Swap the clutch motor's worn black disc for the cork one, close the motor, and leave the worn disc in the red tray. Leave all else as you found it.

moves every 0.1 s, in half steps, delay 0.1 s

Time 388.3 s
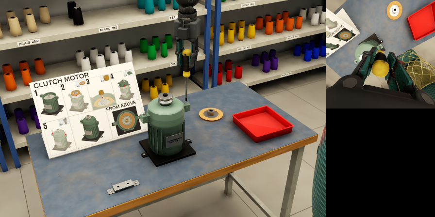C531 R518633549500600500583500444031e634550566

R501508498500510500500
hold
hold
hold
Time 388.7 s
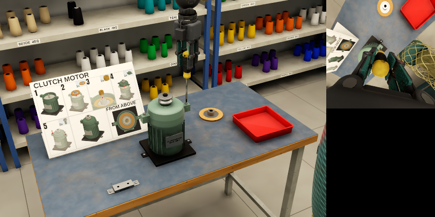C531 R518634549500600500576500435031e633550566

R500498500
R500500500
R500506500
R498510499500494500500
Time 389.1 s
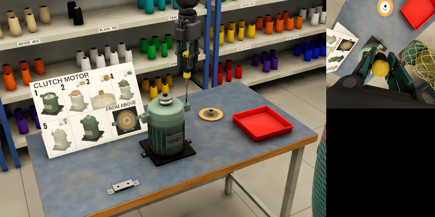C531 R518635549500600500576500435031e633550566

R496508500500456500500
R495504502500416500500
R493504501500396500500e499546526
R493504501498392499500
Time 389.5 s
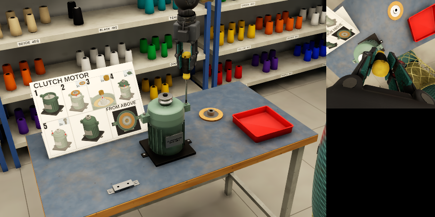C531 R517635549501600500600499492031e633556569

R494504499497392501500
R494504495499392502500
R494504493500392500500
R494504493500392500500
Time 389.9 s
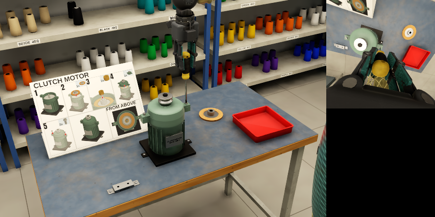C531 R516635549501600500581499558031e632563573

R496504494497392501500
R498504495497392501500e500540520
R499504493497392501500
R500504491497392501500
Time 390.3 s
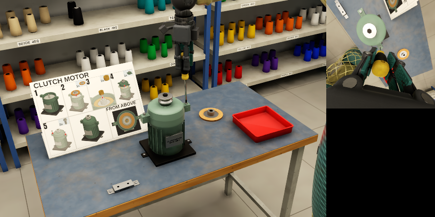C531 R515635548500600501515499599031e631570576

R500504491497392501500
R501504492498392499500
R503504493498394499500e499536513
R503504493498394499500
